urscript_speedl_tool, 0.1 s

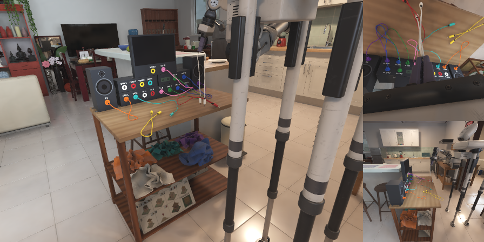R 97 76 1153, -30 94 15, -45 0 -89, 3. Base. Camera 1209, -2 39 92, 100 5 0

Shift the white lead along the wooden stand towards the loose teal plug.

speedl(in_tool([-0.071, 0.018, -0.142, 0.20, -0.02, 0.67]), a=5)
rq_move(247)
set_base([0.000, 0.000, 0.00])
